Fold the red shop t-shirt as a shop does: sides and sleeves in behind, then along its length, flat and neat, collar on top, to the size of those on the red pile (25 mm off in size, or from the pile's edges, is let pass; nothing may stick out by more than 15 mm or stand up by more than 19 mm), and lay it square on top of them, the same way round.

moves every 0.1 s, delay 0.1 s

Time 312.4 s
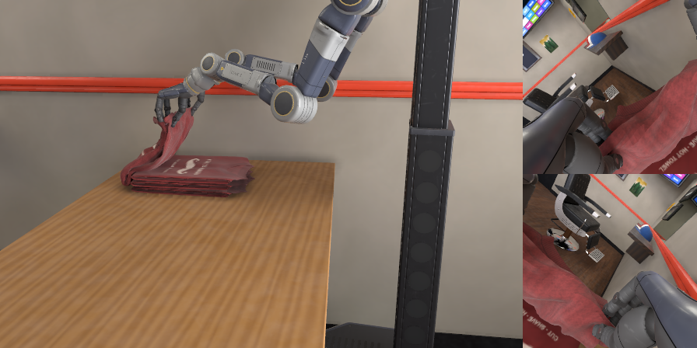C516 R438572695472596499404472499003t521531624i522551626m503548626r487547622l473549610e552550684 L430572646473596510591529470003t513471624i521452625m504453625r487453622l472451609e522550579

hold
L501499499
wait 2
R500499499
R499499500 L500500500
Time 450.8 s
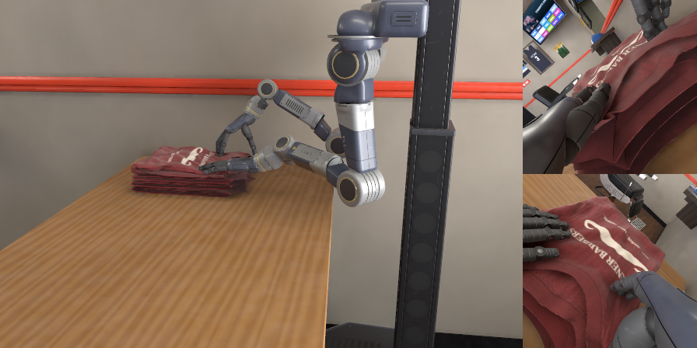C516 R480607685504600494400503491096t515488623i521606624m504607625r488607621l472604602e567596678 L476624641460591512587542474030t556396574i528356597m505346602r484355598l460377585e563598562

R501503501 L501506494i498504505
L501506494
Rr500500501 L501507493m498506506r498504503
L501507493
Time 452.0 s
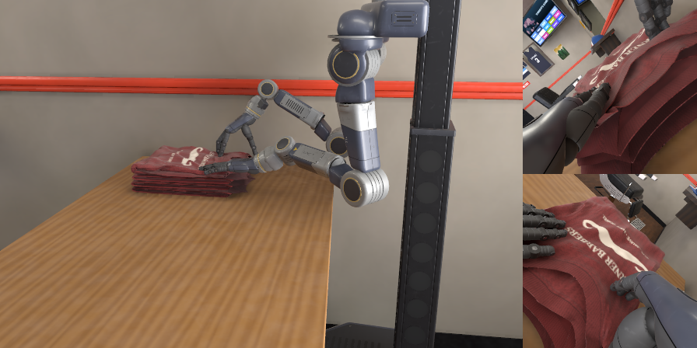C516 R480607685503600494400503491096t515488623i521606624m505607625r487607622l472604602e567596678 L476624640459590513586543473029t556396574i527357598m504347602r482356598l460378586e564598561

hold
Rm497499501 Li497500498r499502502
R501503501 Li498502501r499501501
Rr501500500 Li499504503r499502501
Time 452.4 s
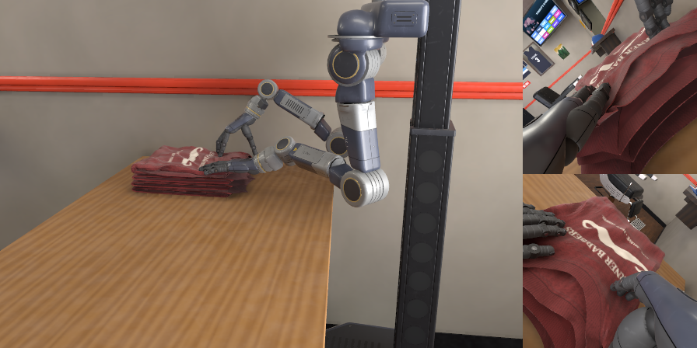C516 R480607685503600494400503491096t515488623i521606624m504606625r487607622l472604602e567596678 L476624639459590512586543473030t556396574i525356595m504347601r482355597l460378586e564598561

Lr499503503
Li500505505
Li500504505r499503503
R501500501 L500503496
R501496501 L500498495i500504506r499503503
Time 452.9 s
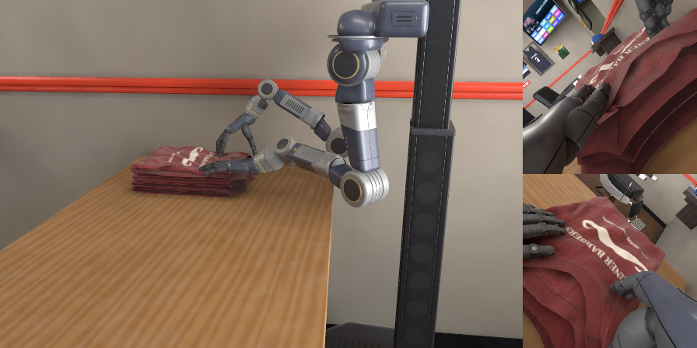C516 R480607685503600494400503491096t515488623i521606624m504607625r488607622l472604602e567596678 L476624639459590512586543473029t556396574i526357596m505347601r482355597l460378586e564598561

R500491500500501498500m498499500 L500493495500497496500i500504506m497505506r499503503
R500485500500501498500 L500488495500497496500m497504505
R501482499500500498500 L500483496499498496500i500500501
R501482499500500498500m501500500 L499479497499498497500i500498499m499501501r500499499
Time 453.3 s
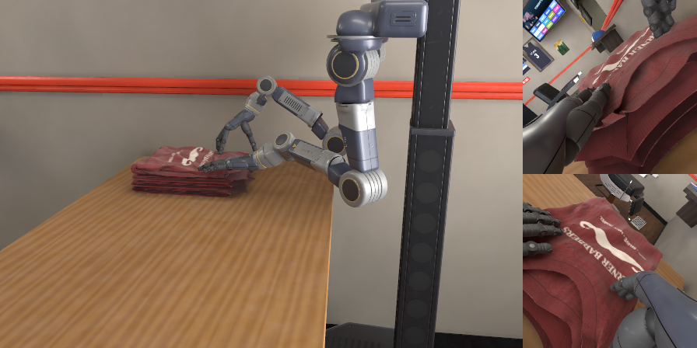C516 R480601686506600494400506492096t515488623i521606624m502606626r488607622l472604602e562595680 L476619638463592510589538475025t556396574i526360601m502351607r481358600l460378586e563598562

R501482500500500499500m502501500 L499476498500499497500i500497496m502497497r501497498
R502482501501500501500 L500475497500500496500i500498497m502495495
R504483502501500503500 L501473496499500495500m502496495r501499499
R506484503501500504500 L504473496498501495500r500499499
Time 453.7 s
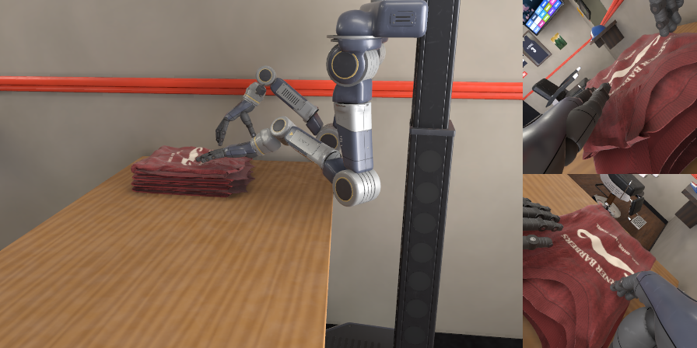C516 R481593686505600494400504492096t515488623i521606624m504606626r488607622l472604602e559593682 L476609636468594509591533475029t556396574i526357597m504347603r482355598l460378586e558598565

R507485504501500503500 L505472497498502495500r500498497
R508485505501500503500 L506472497499502495500r500498498
R508484506501500503500 L506471496499501495500r500498498
R509483505501500503500 L505471496498501495500
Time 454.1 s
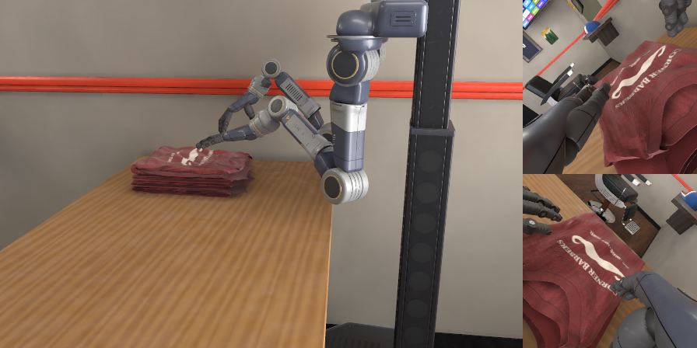C516 R483588688501600496400500492096t515488623i521606624m504606626r488607622l472604602e558593683 L478598635475596508592526473029t556396574i526357597m504347602r482355598l460378586e550598569

R509482504501500503500 L504472496498501495500r500499498
R508482504501500503500 L504473495498501495500
R508482504501500502500 L504473495499500495500
R509482504501500502500 L504474496499500495500r500499498
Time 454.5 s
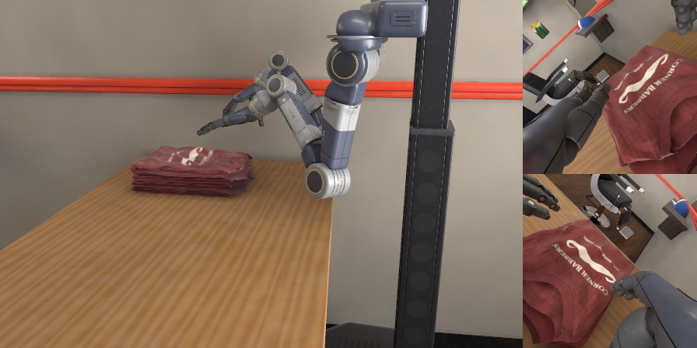C516 R487580691496600497400496492096t515488623i521606624m504606626r488607622l472604602e556592685 L480586633482598506594519471029t556396574i526357597m504347602r483356599l460378586e539596577

R509482503 L504475496498501496500
R508484502501500501500 L504476496499501496500
R508485502501500502500 L503479496499500496500
R508486502 L503481496499500497500r500497497
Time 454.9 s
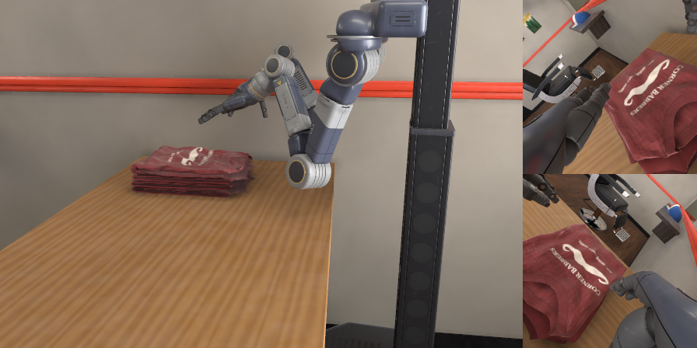C516 R490573692493600499401493492096t515488623i521606624m504606626r488607622l472604602e553590687 L481575632489599504595512470029t556396574i526357597m504347602r483357601l460378586e528592584

R507488502500500501500 L501481497e492491521
R505490501500500501500 L500483498500500499500r500497496e512494535
R504492501 L503491498499500498500r499498497e526496539
L505499498499500498500r500500499e520498523
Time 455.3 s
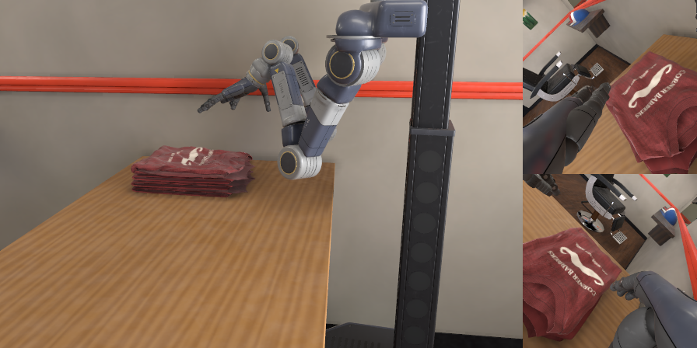C516 R492568693492600499401491492096t515488623i521606624m504606626r488607622l472604602e550588689 L482568631492600504595509470029t556396574i526357597m504347602r483355597l460378586e531589597

Lr500501501e507500507
Lr500501501
hold
R501499499
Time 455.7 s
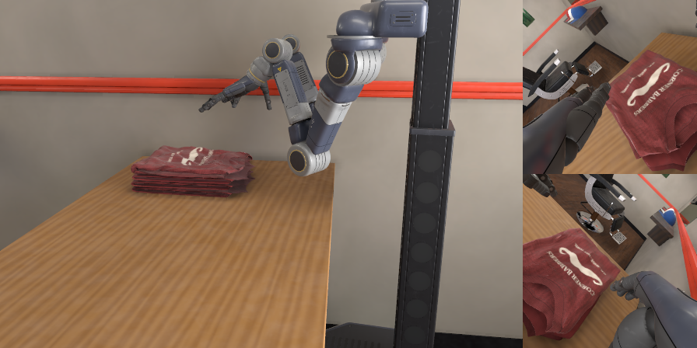C516 R492567693492600499401492492096t515488623i521606624m504606626r488607622l472604602e550588689 L482568630493600503595507470029t556396574i526357597m504347602r482355597l460378586e533589599

hold
L498501500
L492504501500501501500
L487506502500501502500
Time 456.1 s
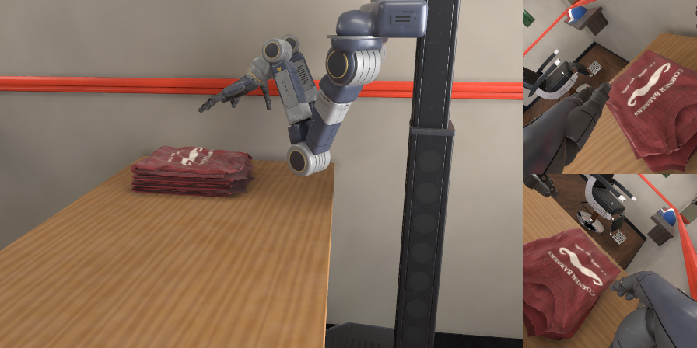C516 R493567694492600499401492492096t515488623i521606624m504606626r488607622l472604602e550588689 L481569631493600503595508470029t556396574i526357597m504347602r482355597l460378586e533589598

L485507503501500502500
L483509504501500503500
L482511504501500503500
L481512505501500503500
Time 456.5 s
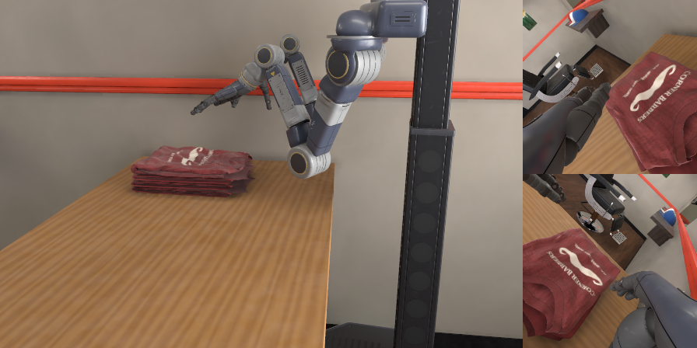C516 R492567693492600499401492492096t515488623i521606624m504606626r488607622l472604602e550588689 L474572633489599504594511469029t556396574i526357597m504347602r482355597l460378586e534590595

L479512506501500504500
L478514506501501504500
L477516507502501504500
L477517508502500504500
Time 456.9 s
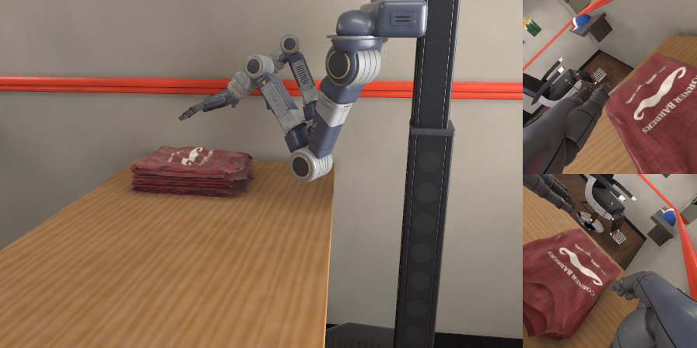C516 R492567693492600499401492492096t515488623i521606624m504606626r488607622l472604602e550588689 L464579636485599505593516468029t556396574i526357597m504347602r482355597l460378586e535592593

L477518508501500504500
L478518508501500504500
L478519508502500505500
L478520509502501505500
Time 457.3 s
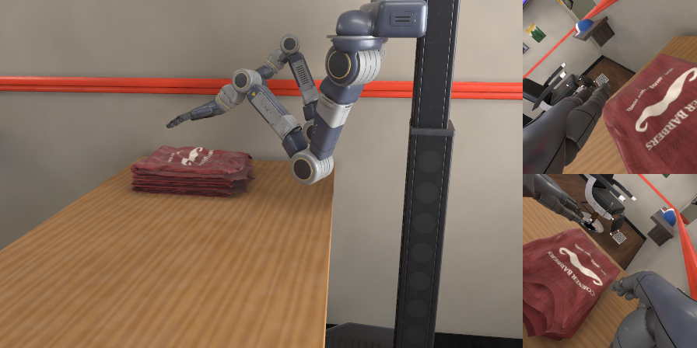C516 R492567693492600499401492492096t515488623i521606624m504606626r488607622l472604602e550588689 L453587640479598507592522468029t556396574i526357597m504347602r482355597l460378586e535592591

L479520509501501504500
L479521511501500504500
L478521513502500504500
L479521513502500503500
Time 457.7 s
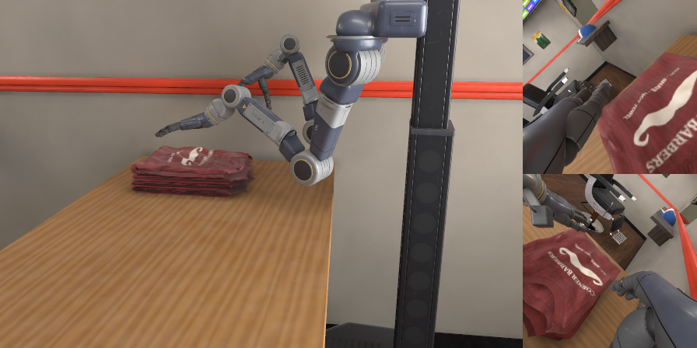C516 R492567693492600499401492492096t515488623i521606624m504606626r488607622l472604602e550588689 L443596645474596509591527468029t556396574i526357597m504347602r482355597l460378586e534592590

L480521512501500503500
L484522510501500504500
L488522508
L493521505501500502500
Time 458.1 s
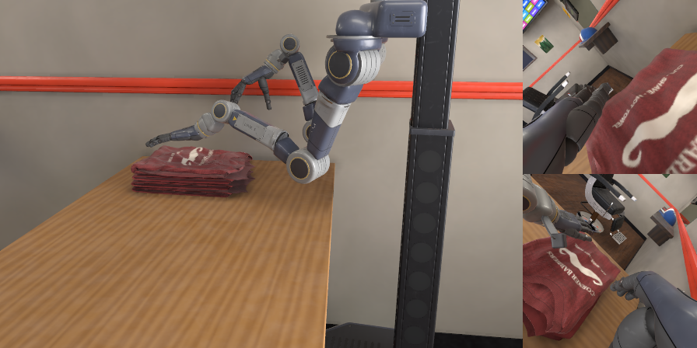C516 R492567693492600499401492492096t515488623i521606624m504606626r488607622l472604602e550588689 L434607651470595510589532468029t556396574i526357597m504347602r482355597l460378586e532591592

L496520502501500502500
L499520500
L500519499
L500518499
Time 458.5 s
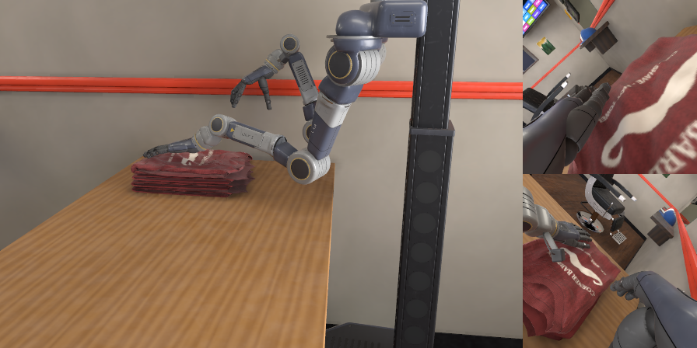C516 R492567693492600499401492492096t515488623i521606624m504606626r488607622l472604602e550588689 L433615652468594511589533469029t556396574i526357597m504347602r482355597l460378586e533592591

L500516499
L500510499
hold
Lm500500501
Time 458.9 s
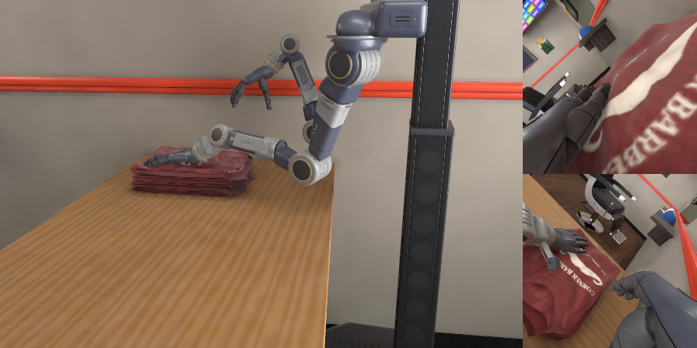C516 R493567693492600499401492492096t515488623i521606624m504606626r488607622l472604602e550588689 L432621652468594511589534469030t556396574i526357597m504346601r482355597l460378586e534592590

hold
L501500499500500500500
hold
L501502499
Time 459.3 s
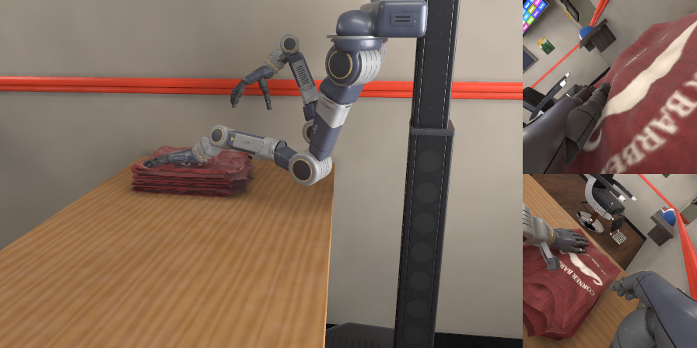C516 R492567693492600499401492492096t515488623i521606624m504606626r488607622l472604602e550588689 L432621651468594511589534469030t556396574i526357597m504346601r482355597l460378586e534592590

L501503499m500502502r500501501
L501504499
L501505499
L502505499
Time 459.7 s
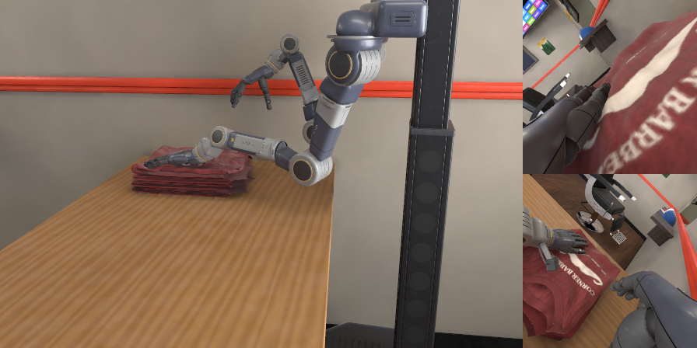C516 R493567693492600499401492492096t515488623i521606624m504606626r488607622l472604602e550588689 L432622652467594511588535469030t556396574i526357597m504346601r482355597l460378586e534592590

L502506498
Lr500501502
L502505499m500503504l500500499
Lm500504504r500502503
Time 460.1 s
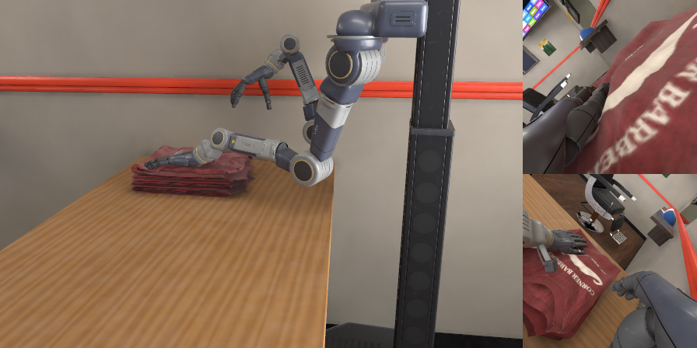C516 R493567693492600499401492492096t515488623i521606624m504606626r488607622l472604602e550588689 L432623651466593511588535469030t556396574i526357597m505345600r482354596l460377585e535593589

Li501500500m500504505r500503503
Lm500505505
Lr500503503l500500501
Lm500505505l500500502
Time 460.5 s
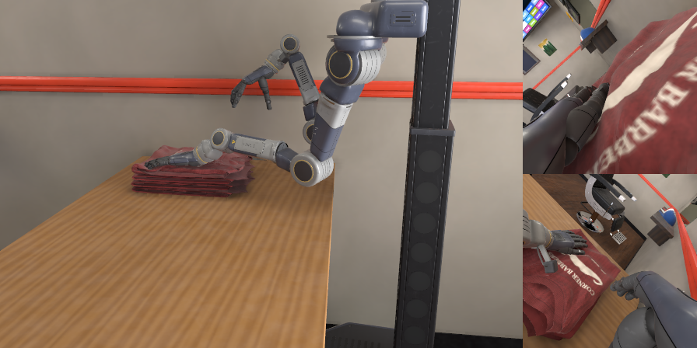C516 R493567693492600499401492492096t515488623i521606624m504606626r488607622l472604602e550588689 L432623652466593511588536469030t555396574i527356596m504345600r482354596l460377584e535593589

L501505498m500505506l500500501
L500505498r500503504
L499505498i500500501
L499506498m500506506
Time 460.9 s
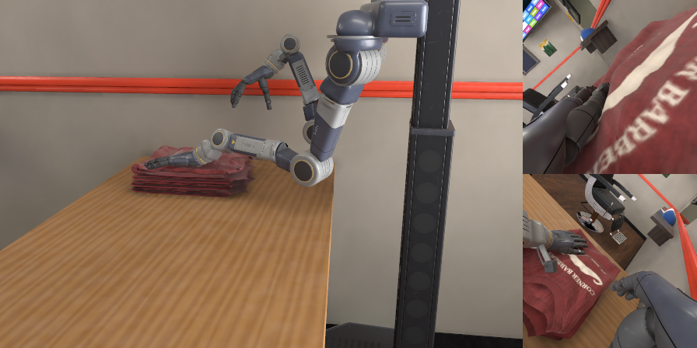C516 R493567693492600499401491492096t515488623i521606624m504606626r488607622l472604602e550588689 L432623651466593511588536469030t555396574i527356596m505346601r482354597l460377585e534592589

L499507498r500503504
L498507498i499500500l500501501
Lt499500501i500499499m499505506r500503503
L498507498t498500501r500501501
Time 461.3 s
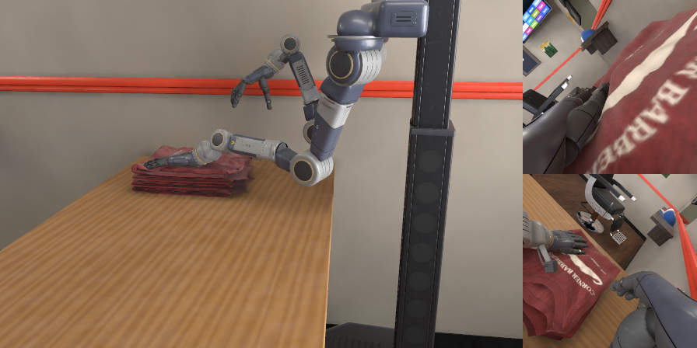C516 R493567693492600499401491492096t515488623i521606624m504606626r488607622l472604602e550588689 L431623652465593512587537469030t555396574i527356596m505347602r483355598l460377586e534592590

L498507498t497499500i500499498l499500500
L498507498r500502501
L497508498t498499500r499501500
Lt498499500r499501500
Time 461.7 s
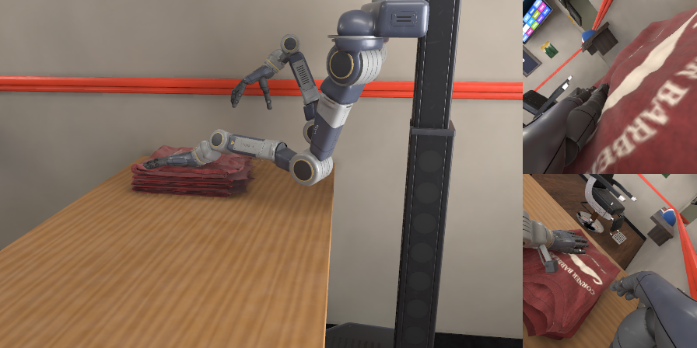C516 R493567693492600499401491492096t515488623i521606624m504606626r488607622l472604602e550588689 L431623652464593512587538468029t553395574i527357597m504347602r483356599l460377585e534592590

L497507497i500499498r499500498
L497507497i500499497r499499497
Lt499500500r499498495l500500499
Li500498495r498497494
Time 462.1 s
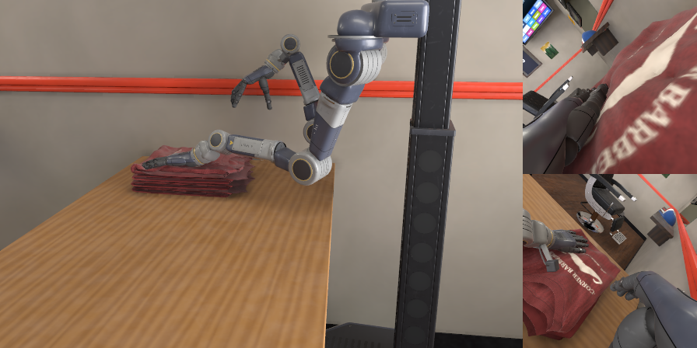C516 R493567693492600499401491492096t515488623i521606624m504606626r488607622l472604602e550588689 L430623652464593512587538468027t552395574i527358599m504347602r483355598l460377585e533592590

Lt500501500r498497493l501500499
Li501498494r499499497
Li500500499
Li500500501r501503505l500501501
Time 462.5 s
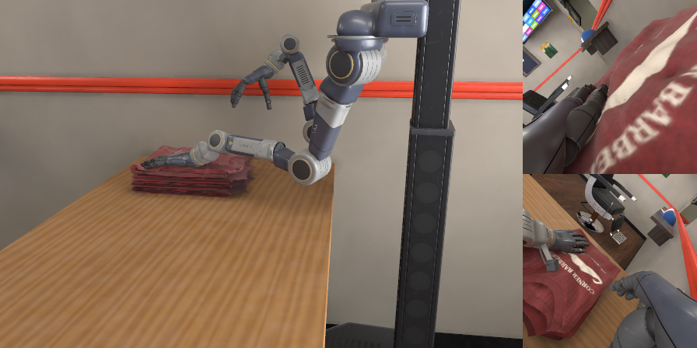C516 R493567693492600499401491492096t515488623i521606624m504606626r488607622l472604602e550588689 L430623652465593512587537468030t552395574i527355592m505346601r481352592l460377584e533592590

L499503498i500499501r501503506l500501502
L499498498i500500502m498506507
L498491498499499495500i500502503m498507507
L498484499500498495500m498506506r500501502
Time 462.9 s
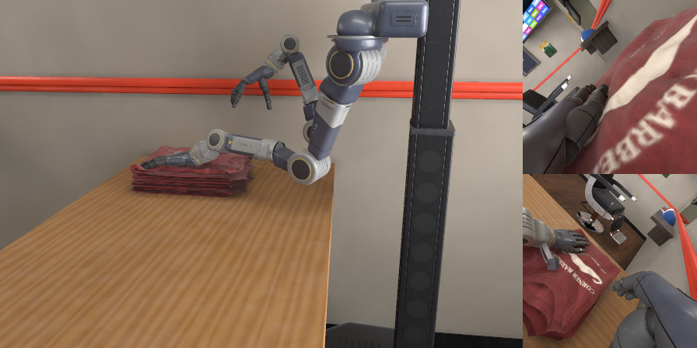C516 R492567694492600499401492492096t515488623i521606624m504606626r488607622l472604602e550588689 L429621651467594511588535468029t552396574i527355595m505348604r482355597l461378586e532591591

L498479499500499496500t503500500l500499499
L500475500500499497500m499501501
L502473500499499497500t503500500m500497497
L506474500499500496500m501495495
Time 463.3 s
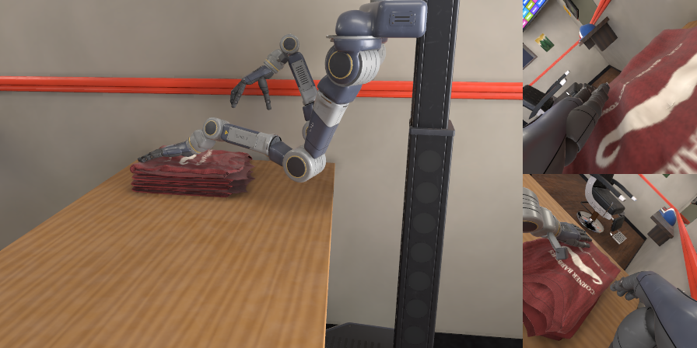C516 R492567693492600499401492492096t515488623i521606624m504606626r488607622l472604602e550588689 L429613651471595510590531470026t555396574i527357597m503352608r482355598l460377585e529589593

L510474500499500496500m501495495r500500499
L513476500499500496500t501500500
L516478500499500497500
L518480499499500497500t499500500
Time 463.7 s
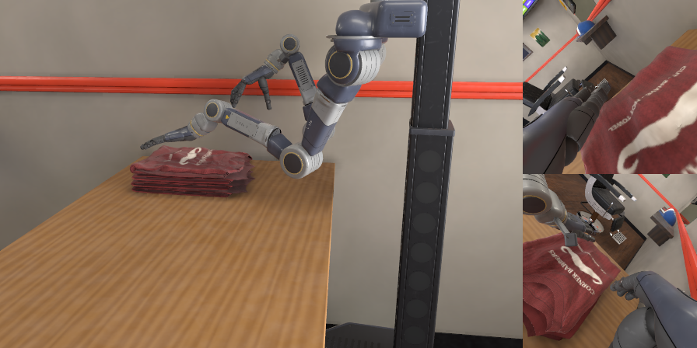C516 R492567693492600499401492492096t515488623i521606624m504606626r488607622l472604602e550588689 L433603651476597509592525469029t557396574i527357597m504346602r482356597l460377585e528588595

L518483499499500497500t497499500
L516486500499500498500
L512490500499500498500t499500500
hold
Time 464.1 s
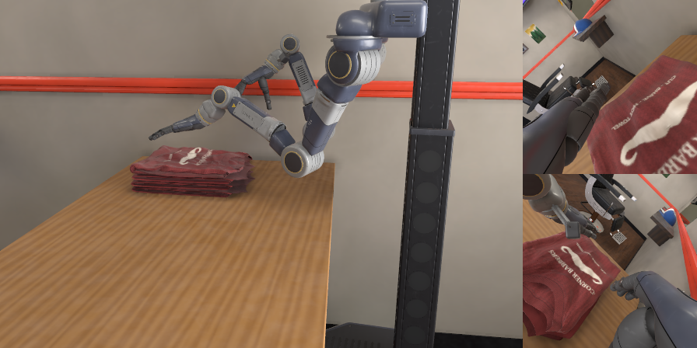C516 R493567693492600499401492492096t515488623i521606624m504606626r488607622l472604602e550588689 L441596651480598507593522469029t554395574i527357597m504346602r482355597l460377585e529588596

hold
L501500499
hold
L503498498
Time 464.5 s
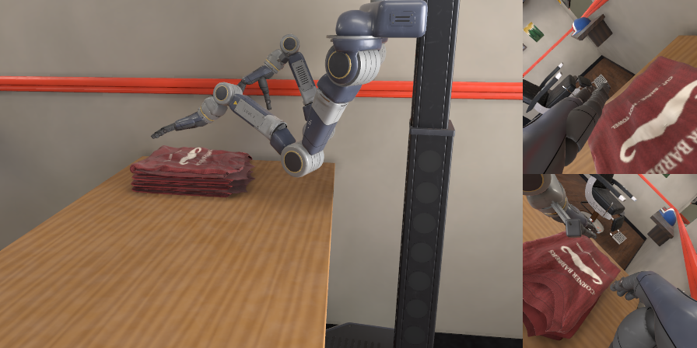C516 R492567693492600499401492492096t515488623i521606624m504606626r488607622l472604602e550588689 L441595651481598507593521469029t555396574i527357597m504346602r482355597l460377585e529588596

L507495495
L512492492500501500500
L515489490
L518487489
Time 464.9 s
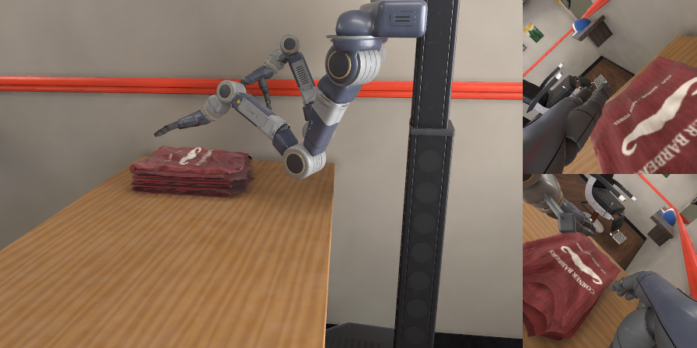C516 R492567693492600499401492492096t515488623i521606624m504606626r488607622l472604602e550588689 L446592649481598507593521468029t555396574i527357597m504346602r482355597l460377585e531590595

L521486488
L522485486500501499500
L523484485
L524482484
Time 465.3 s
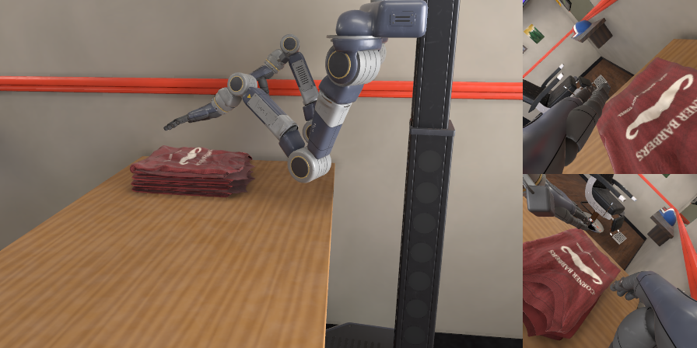C516 R492567693492600499401492492096t515488623i521606624m504606626r488607622l472604602e550588689 L456585642481598508592520468029t555396574i527357597m504346602r482355597l460377585e534591592

L526482484499501499500
L527482484
L527481484
L526481484499501499500
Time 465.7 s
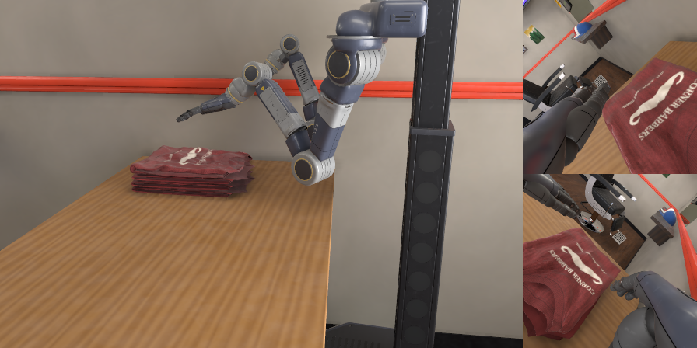C516 R492567693492600499401492492096t515488623i521606624m504606626r488607622l472604602e550588689 L467578636482598507592520467029t555396574i527357597m504346602r482355597l460377585e536593591

L525482484
L524483485
L523484486500501499500
L522485487
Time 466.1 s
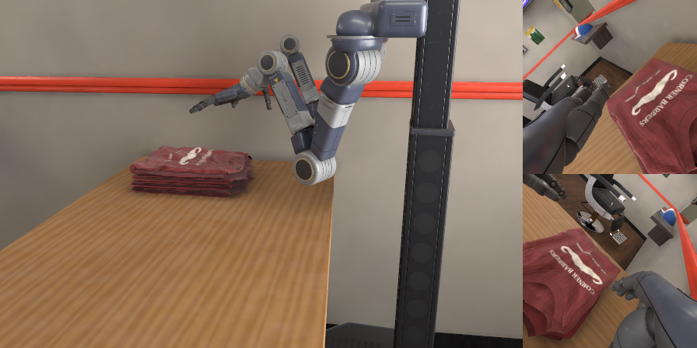C516 R492567693492600499401492492096t515488623i521606624m504606626r488607622l472604602e550588689 L478569629483598507592519465029t555396574i527357597m504346602r482355597l460377585e536592591

L520486488
L517488489499501499500
L514490491
L511492493
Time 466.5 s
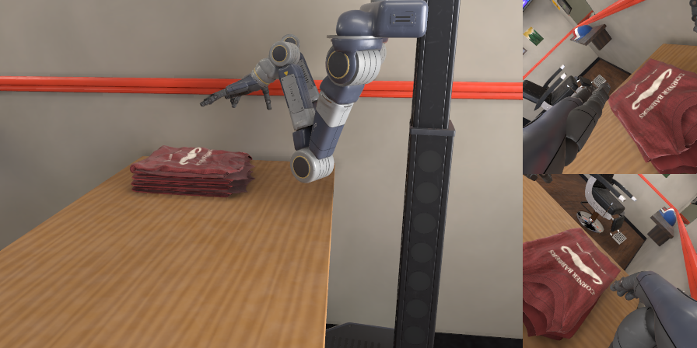C516 R492567693492600499401492492096t515488623i521606624m504606626r488607622l472604602e550588689 L484565625483598507592518464029t555396574i527357597m504346602r482355597l460377585e535591594

hold
hold
hold
hold
hold
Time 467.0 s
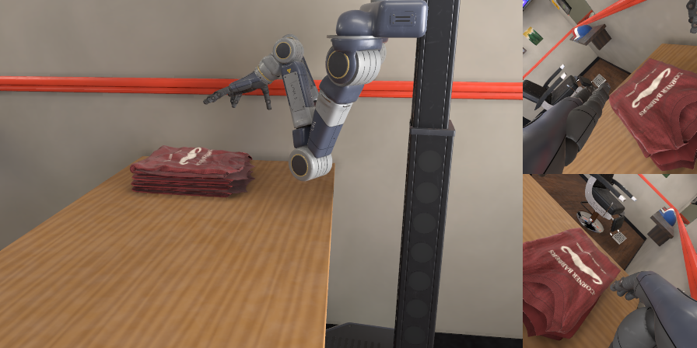C516 R492567693492600499401492492096t515488623i521606624m504606626r488607622l472604602e550588689 L486564625484598506592518464030t555396574i527357597m504346602r482355597l460377585e534591594

Lt508505503i499503504m500502501
Lt522527517i498509510m500510509r501504505l500501501
Lt518557535i496524521m500526518r502511511l502504505
Lt488582545i495533523m500530518r504525519l506510511
Lt443590533i496526516m500529513r504530518l510515515
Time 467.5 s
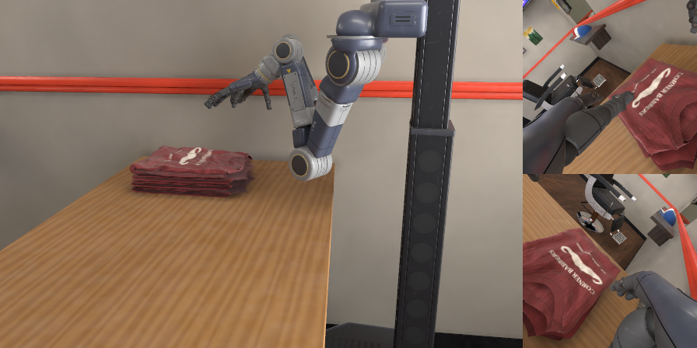C516 R492567693492600499401492492096t515488623i521606624m504606626r488607622l472604602e550588689 L486564625484598506592518464059t574448608i523378617m504370619r484367609l463381590e534591594

Lt447561516i498516507m500519506l508512510
Lt462533501m500515503r502514506l505506505
Lt486513497i500502501l502503502
Lt493505498l501503502
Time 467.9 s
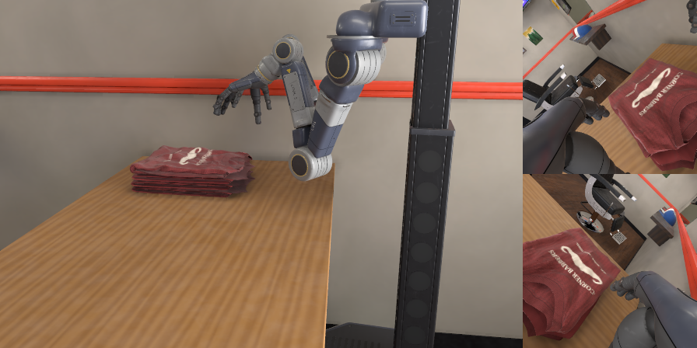C516 R492567693492600499401492492096t515488623i521606624m504606626r488607622l472604602e550588689 L486564625484598506592518464096t518510624i521394624m504393625r488392621l471393600e534591594

Lt497502499
Ll501501501
hold
hold
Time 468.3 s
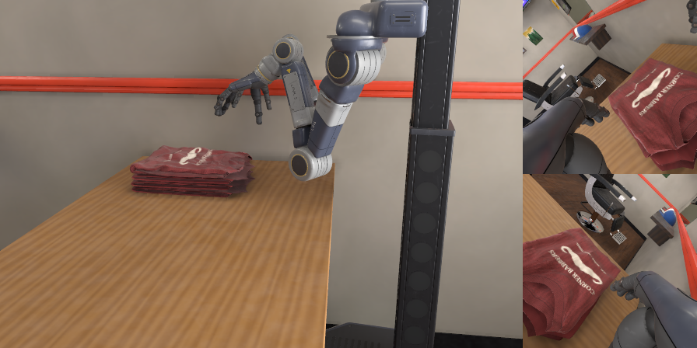C516 R492567693492600499401492492096t515488623i521606624m504606626r488607622l472604602e550588689 L486564625484598506592518464096t515512623i521394624m504394626r488393622l472395602e534591594

hold
hold
hold
hold
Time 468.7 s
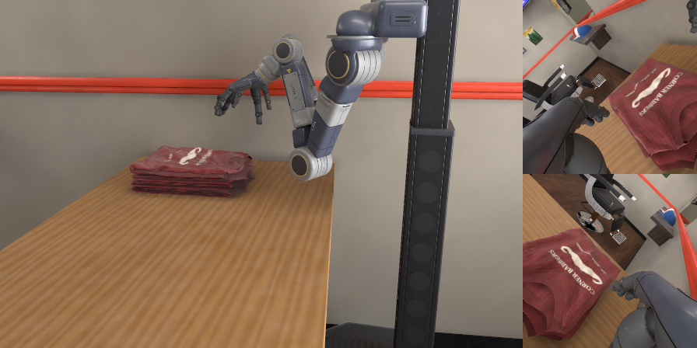C516 R492567693492600499401492492096t515488623i521606624m504606626r488607622l472604602e550588689 L486564625484598506592518464096t515512623i521394624m504394626r488393622l472396602e534591594

hold
hold
hold
